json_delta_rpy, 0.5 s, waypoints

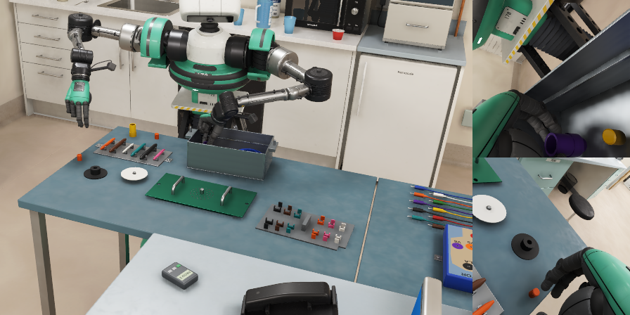R 449 -330 972, -1 0 -100, 97 26 0, 25, tips 15 27 125, 24 67 126, 6 66 125, -10 40 66, -21 39 60. L 364 79 910, 12 -32 -94, 94 33 1, 19, tips 15 -29 125, 24 -64 125, 6 -62 126, -10 -42 56, -22 -42 51. Base. Camera 2094 465 1750, -88 -14 -45, -19 98 6

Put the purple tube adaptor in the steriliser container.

{"right": {"position": {"x": -0.3, "y": -0.2, "z": 0.5}, "grip": 0.27, "thumb": {"thumb_x": -0.1, "thumb_y": -0.4, "thumb_z": 0.0}, "index": {"index_x": 0.0, "index_y": 0.7, "index_z": 0.0}, "middle": {"middle_x": 0.0, "middle_y": -0.1, "middle_z": 0.0}, "ring": {"ring_x": 0.0, "ring_y": 0.1, "ring_z": 0.2}, "little": {"little_x": 0.3, "little_y": 0.0, "little_z": 0.0}}, "left": {"position": {"x": 0.0, "y": 0.0, "z": -14.0}, "rotation": {"roll": 0.0, "pitch": -0.1, "yaw": 0.0}, "grip": 0.05, "thumb": {"thumb_x": 0.6, "thumb_y": -14.5, "thumb_z": -3.8}, "index": {"index_x": -1.1, "index_y": 6.5, "index_z": -1.6}, "middle": {"middle_x": -0.3, "middle_y": 7.7, "middle_z": -2.9}, "ring": {"ring_x": -0.2, "ring_y": -0.2, "ring_z": -0.1}, "little": {"little_x": 0.8, "little_y": 0.9, "little_z": 0.4}}}
